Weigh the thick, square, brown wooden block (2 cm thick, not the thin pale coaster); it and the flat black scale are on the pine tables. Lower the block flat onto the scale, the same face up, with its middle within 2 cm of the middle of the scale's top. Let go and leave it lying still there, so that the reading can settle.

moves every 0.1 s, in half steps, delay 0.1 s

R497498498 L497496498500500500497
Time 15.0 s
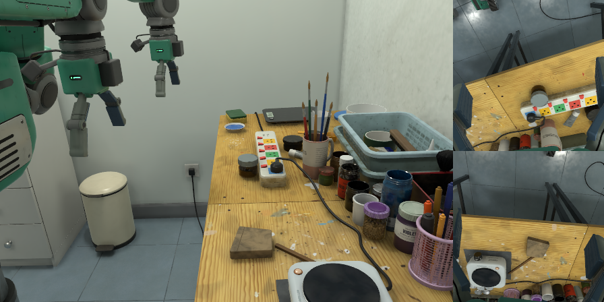C523 R447553389500600500516500599116e433495306 L459559490500600500516500599116e410464434

L504502481
L518510455500500500495
L532516428e496506484
L539520412500498500500e488496500
L539522404498498499497e491492511
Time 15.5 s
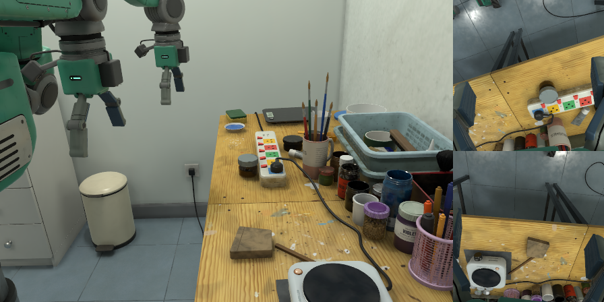C523 R447553389500600500516500599116e433496306 L466563477499600501515499599111e408465430

L542522404498498499494e500492516
L544524400e509496520
L543524402e518500520
L543526402e530502520
R498496499 L543528402498498499495e540508519
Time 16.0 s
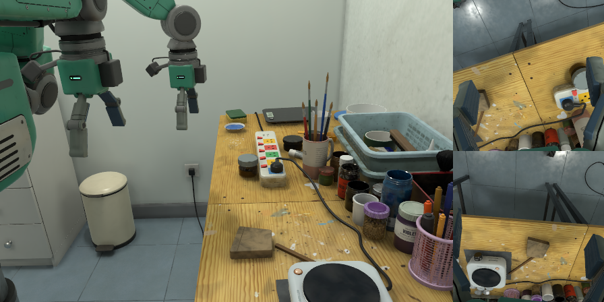C523 R447553389500600500516500599116e433495306 L477570451499600501515499599105e411465434

L542530404e546514516
L543532405e553520513
L542534406499498497500e559524510
L542536406e564530506
L541540408e564540494
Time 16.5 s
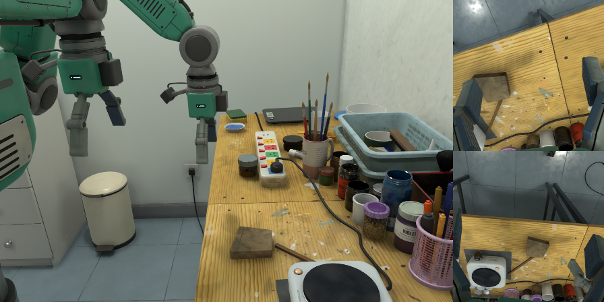C523 R447553389500600500516500599116e433495306 L489580426499600501513499599100e424470435

L540544410e563548484
L538550413498498499500e564554483
L535556418e563560480
L529558433e559560484
L522552452e546552486
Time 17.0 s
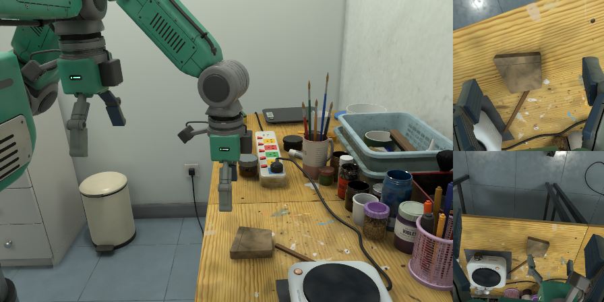C523 R447553389500600500516500599116e433495306 L498594404499600501512499599100e440484430

L512534472
hold
L498498499
hold
hold
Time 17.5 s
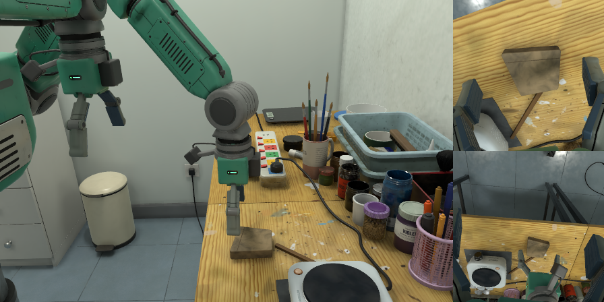C523 R447553389500600500516500599116e433495306 L500599400500600500512500599100e443488428

hold
hold
L497494501
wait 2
L499498502
L509508501
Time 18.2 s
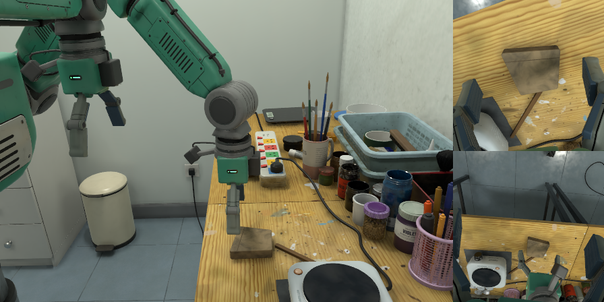C523 R447553389500600500516500599116e433495306 L500598400500600500512500599100e442488429

L521522501500502500500
L526536499
L526544499500502500500
L519546500
L511544502498502499500
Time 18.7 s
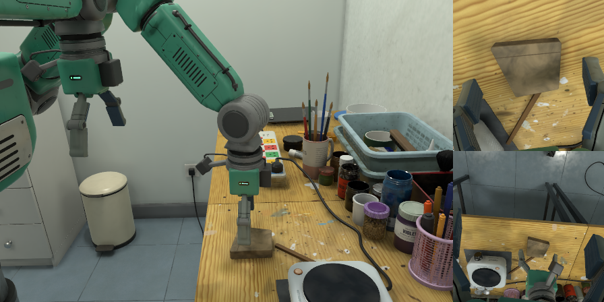C523 R447553389500600500516500599116e433495306 L506607400499600500513500599100e450497428

L502534501
L499524502
L498510499501500498500
hold
hold
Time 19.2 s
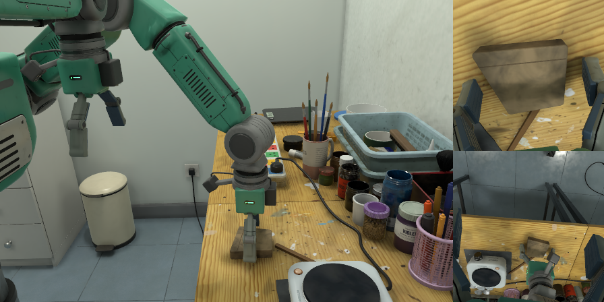C523 R447553389500600500516500599116e433495306 L507615400500600500514500599100e452501427

L497496501500500500460
hold
hold
hold
hold
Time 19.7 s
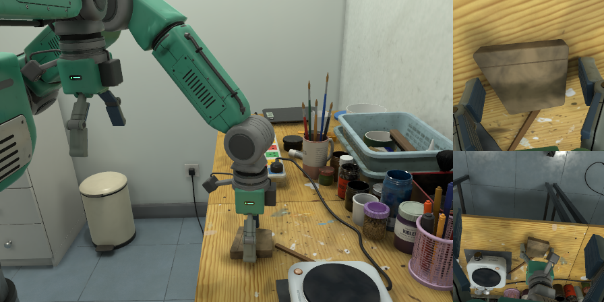C523 R447553389500600500516500599116e433495306 L507615400500600500514500599076e452501427

hold
hold
hold
L498472499
L497446501
L493418508
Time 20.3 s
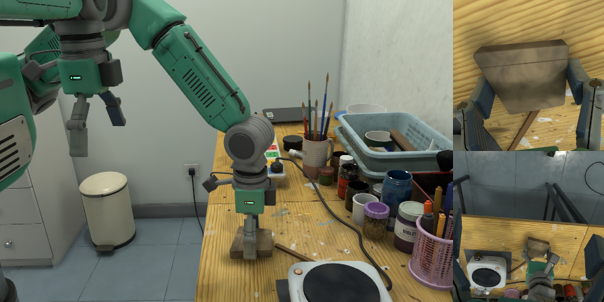C523 R447553389500600500516500599116e433495306 L507611400500600500514500599075e450498428

L487404518
L476402537
L464414556500500500500
L452436572
L446454582
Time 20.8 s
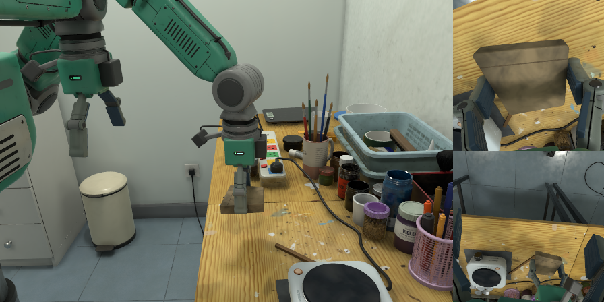C523 R447553389500600500516500599116e433495306 L502589409501600500514500599075e438480438

L449468577
L460476562
L477486535
L490494513
hold
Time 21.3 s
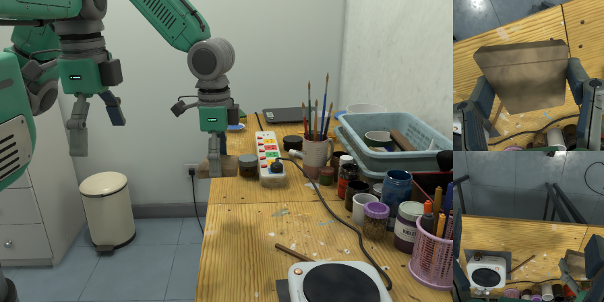C523 R447553389500600500516500599116e433495306 L492583425500600499514501599075e431472446

hold
hold
hold
L498496496
hold
hold
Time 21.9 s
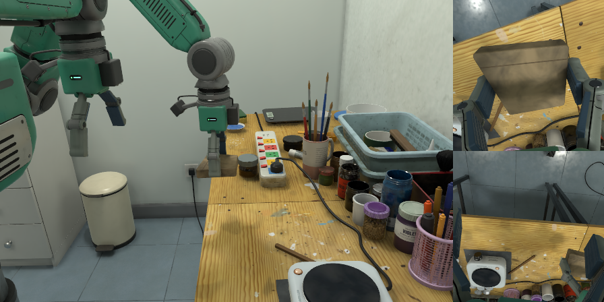C523 R447553389500600500516500599116e433495306 L492583425500600500514500599075e431472446

hold
B501503500
B504511500
B507524500
B511536500
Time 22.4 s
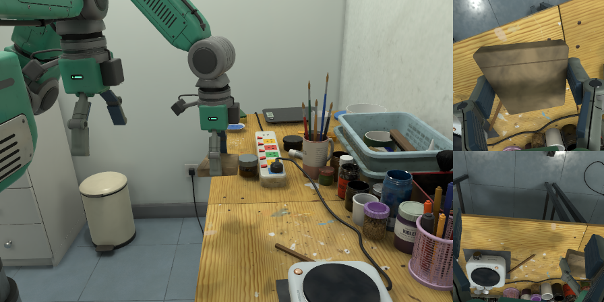C523 R449553391500600501516499599116e435495310 L494582427500600501514499599075e434472450

B514547499
B517555499
B519560500
B520561500
B519560500
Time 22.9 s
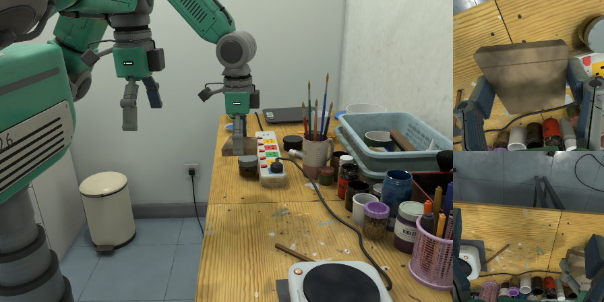C523 R463553421500600500516500599116e449495339 L508583457500600499514501599075e448472479

B518557499
B516552499
B514544500
B511534500
B508523500
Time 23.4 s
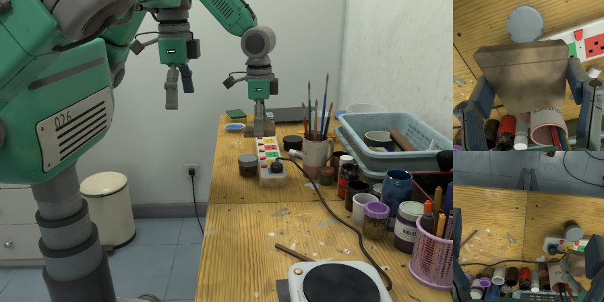C523 R475553446500600499516501599116e460495361 L520583481500600499514501599075e459472502

B504511500
hold
hold
hold
hold
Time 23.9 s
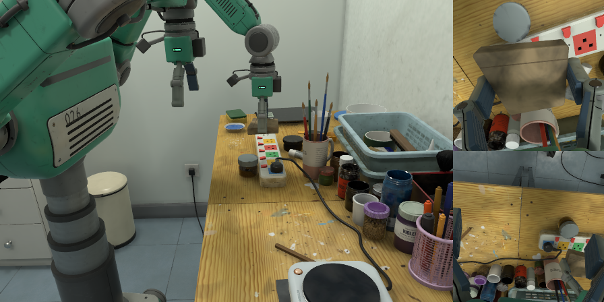C523 R476553446500600500516500599116e462495362 L521582481500600500514500599075e460472503

hold
hold
hold
hold
hold
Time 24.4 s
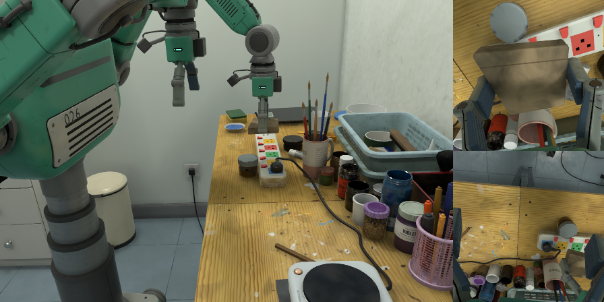C523 R476553448500600500516500599116e462495365 L521583483500600500514500599075e461472505

L506496522 B500500500
L513498548
L522498572
L529498587
L530498597
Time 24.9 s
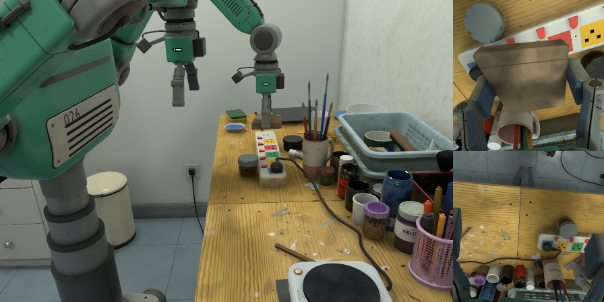C523 R476553447500600500516500599116e462495364 L526583497500600500514500599075e464473514

L531500600
L532500603
L532498603
L533498601
L531498600
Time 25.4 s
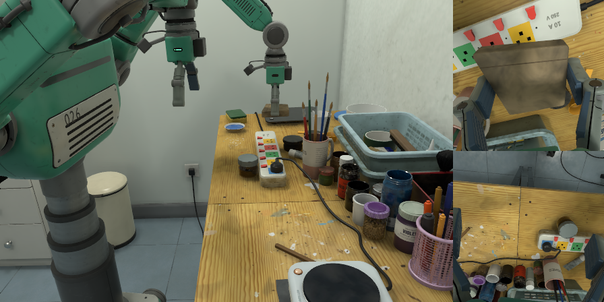C523 R476553448500600500516500599116e462495364 L536584525500600499514501599075e469477531

L531498600
L532498598
L532498598
L531498600
L531496600
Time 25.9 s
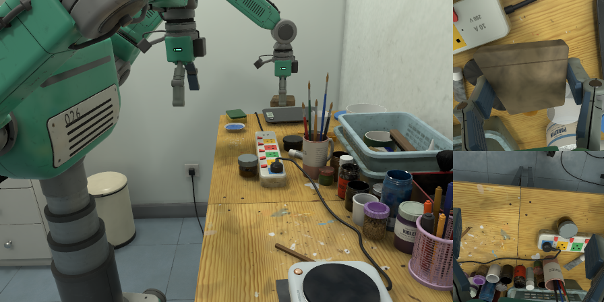C523 R476553448500600500516500599116e462495364 L545584552500600499514501599075e473485546

L531498600
L532498598
L533500601
L531506600
L530518597
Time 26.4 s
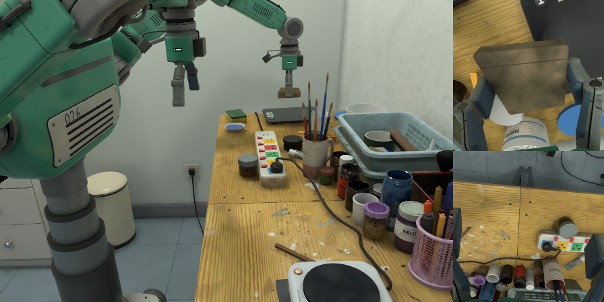C523 R476553448500600500516500599116e462495364 L555586580500600499514501599075e479498559

L528538586
L523556574
L514568550
L507570527
L502556508
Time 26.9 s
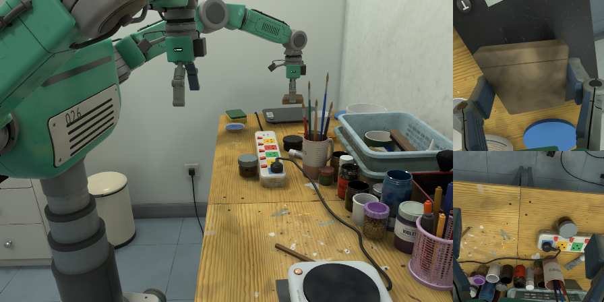C523 R476553448500600500516500599116e462495364 L561601597499600499514501599075e486520565

L500536500
L498514496
L495502497
hold
hold
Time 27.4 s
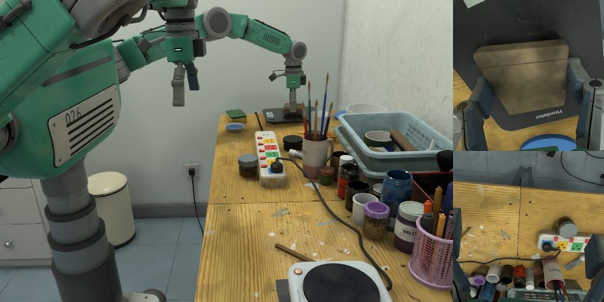C523 R476553448500600500516500599116e462495363 L561607598500600500514500599075e487523566

hold
hold
L496494495
hold
L496494495
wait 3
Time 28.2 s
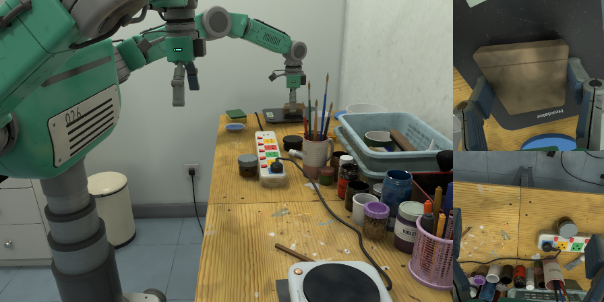C523 R476553448500600500516500599116e462495364 L561607597500600500514500599075e487523565

L497498498
L495502497
L495506497
L497506498
L497506498
L497504498
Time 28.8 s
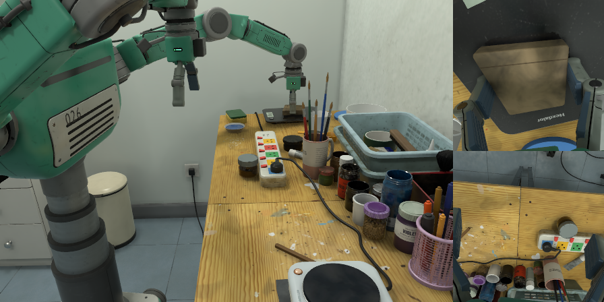C523 R476553448500600500516500599116e462495364 L561609597500600500514500599075e487524565

L495504497
L495504497
L495508497
L497496498
hold
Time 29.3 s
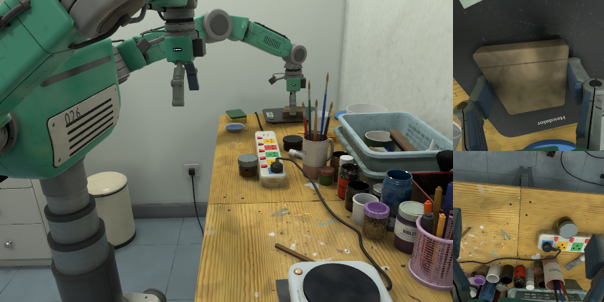C523 R476553448500600500516500599116e462495364 L561610597500600500514500599075e488525565

hold
hold
hold
hold
L495496497502500501529
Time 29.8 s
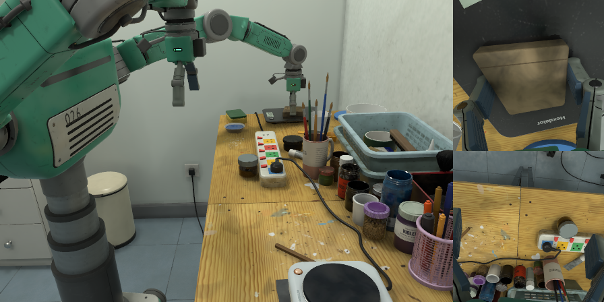C523 R476553448500600500516500599116e462495364 L561610597500600500514500599075e488525565

hold
L495496497500500500500
hold
hold
hold
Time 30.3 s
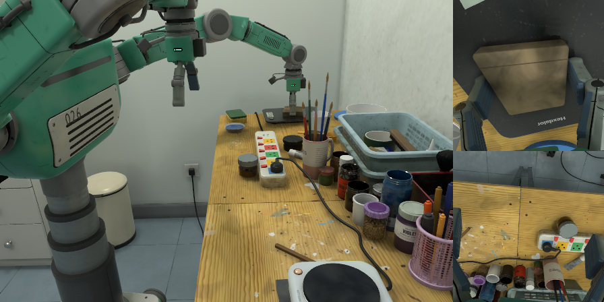C523 R476553448500600500516500599116e462495364 L561610597500600500514500599099e488525565

hold
hold
L497486498
L497464498
L494438499
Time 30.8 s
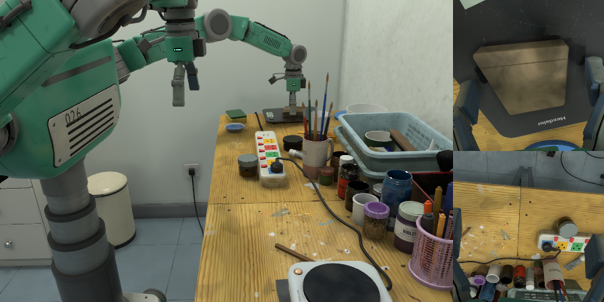C523 R476553448500600500516500599116e462495364 L561609597500600500514500599104e487523565

L489418498
L477410500
L460414501
L443424506
L432438508
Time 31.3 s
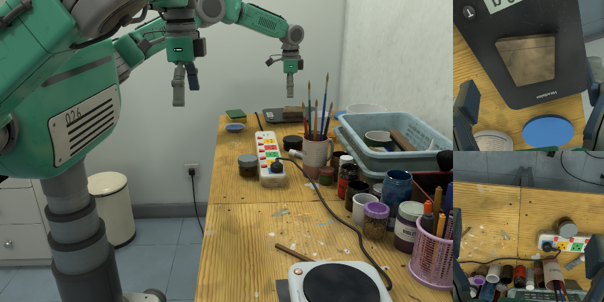C523 R476553448500600500516500599116e462495364 L555589598500600500514500599104e478505567

L429450509
L440462506
L459474503
L478486501
hold
